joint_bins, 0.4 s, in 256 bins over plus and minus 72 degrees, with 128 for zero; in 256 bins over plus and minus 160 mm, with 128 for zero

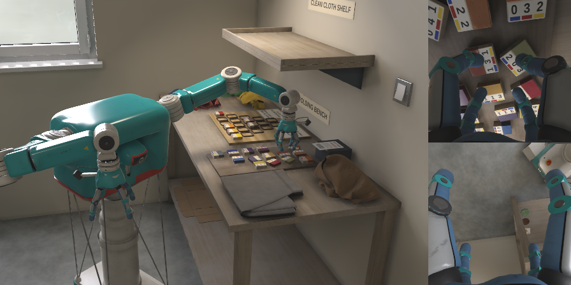R joints 87 81 -55 112 108 -102 -35, 419 -318 956, 0 1 -100, 0 100 1, 126, tips 0 -73 123, 72 0 123, 0 72 123, -72 0 123. L joints 101 95 -103 80 -70 81 2, 457 579 873, 1 0 -100, 100 1 1, 55, tips 0 34 123, 34 0 123, 0 -34 123, -34 0 123. Torso joints 297. Base. Camera 1366 -1002 1623, -59 71 -38, 77 64 1

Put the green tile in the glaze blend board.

128 128 128 128 128 128 128 255 128 128 128 128 128 128 128 128 128 128 128 128 126 119 129 122 129 126 135 110 128 128 128 128 128 128 128 128 128 128 128 128 128 128 128 128
